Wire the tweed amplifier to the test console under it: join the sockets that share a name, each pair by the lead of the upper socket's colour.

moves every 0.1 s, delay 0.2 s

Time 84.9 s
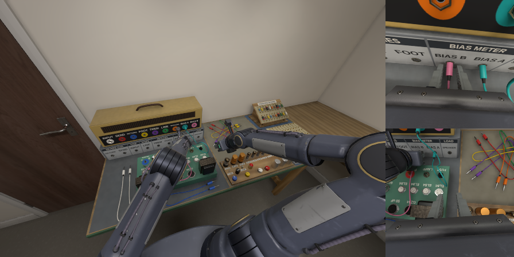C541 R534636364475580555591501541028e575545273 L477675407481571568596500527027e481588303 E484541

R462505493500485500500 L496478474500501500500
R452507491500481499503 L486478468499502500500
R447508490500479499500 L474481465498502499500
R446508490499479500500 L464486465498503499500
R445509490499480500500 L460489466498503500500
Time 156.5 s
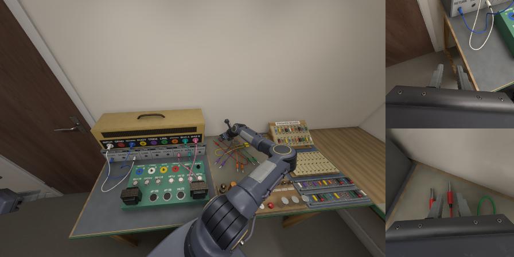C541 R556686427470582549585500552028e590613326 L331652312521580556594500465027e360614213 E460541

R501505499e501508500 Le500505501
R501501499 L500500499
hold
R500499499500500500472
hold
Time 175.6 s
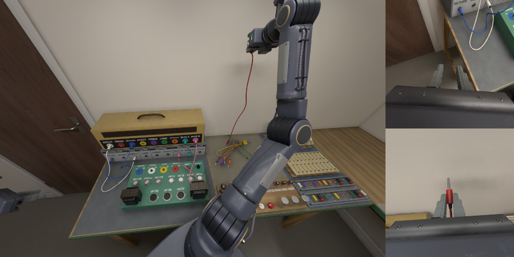C541 R563531409494548587600500507013e574571321 L331652312521580556594500465027e360615213 E460541

R491495493499498500500
R480491487499496500500e496488492
R468486480499494500500e495481484
R460483475498493499500e491476479
R455481473498492500500e485473479
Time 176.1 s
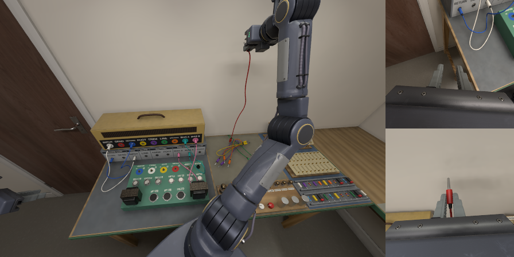C541 R557529406490549587599500511013e573569319 L331652312521580556594500465027e360615213 E460541

R454481473498492500500e482477486
R455483474498491500500
R454485474499491500500
R452487474500490500500
R452489474500490500500
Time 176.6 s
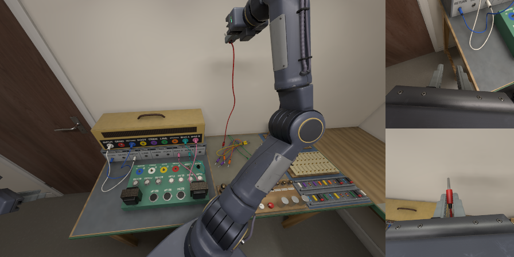C541 R532519393478552582597500526013e566557311 L331652312521580556594500465027e360616213 E460541

R452491475501490501500
R450492475502489501500
R450494476502488501500
R451496477502488501500
R451500478502489502500
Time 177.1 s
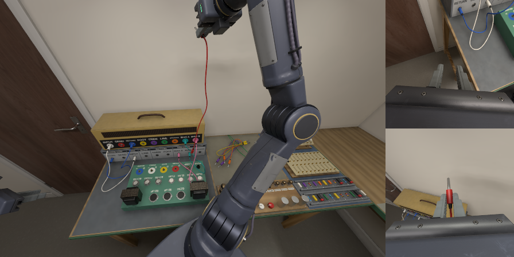C541 R504514380462551577590500544013e558552310 L331652312521580556594500465027e360616213 E460541

R452504478501489502500
R457513480499490500500
R462523483498491498500
R473534489496494496500
R483541494494497495500
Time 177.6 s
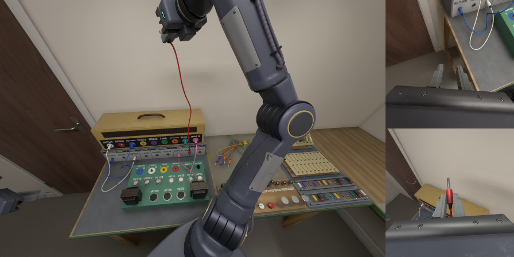C541 R477518370447550569579500561013e554550309 L332652312521580556594500465027e360616213 E460541

R490543497493498494500
R492545497492499494500
R489545497493500494500
R483543496494501495500
R475540493495502496500
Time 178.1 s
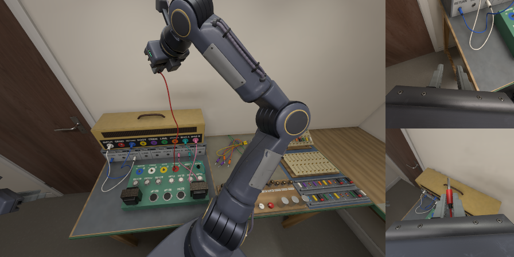C541 R468541367450563560576500565013e556553314 L332652312521580556594500465027e360615213 E460541

R468538492496502497500e484491496
R464535491497502498500e478493503
R463533491498502499500e475496510
R462534490498503499500e471500516
R463534490499504499500e467505523
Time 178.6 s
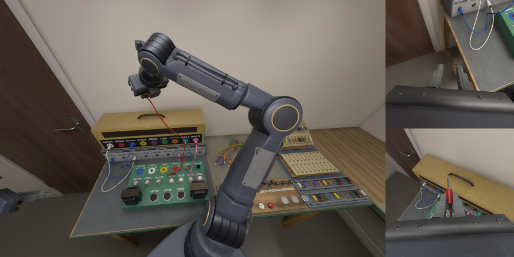C541 R451563364456570556579500561013e550550313 L332652312521580556594500465027e360616213 E460541

R463535489499505499500e463509527
R464534489499506499500e460510525
R464535489499507500500e456511522
R465535489499508500500e455513518
R467537489499508500500e453514514
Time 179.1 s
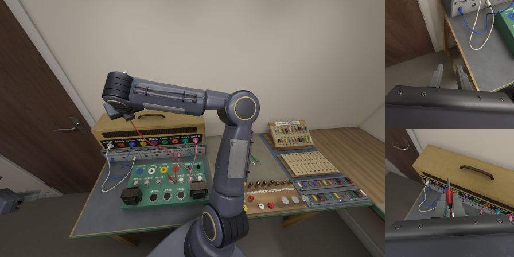C541 R430583359464573558585500553013e531553325 L332652312521580556594500465027e360616213 E460541

R467538488499508500500e453516510
R468538488499508500500e453517507
R470538489500508500500e454518504
R471539489500507500500e456519502
R472542489500507500500e456522500
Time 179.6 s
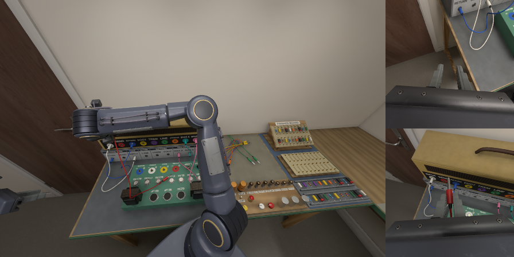C541 R411604354474574562592500539013e506561333 L332652312521580556594500465027e360615213 E460541

R474542489500507500500e459523497
R475542489500506501500e460525495
R475542490500506501500
R476542493499507500500
R480534506498509500500
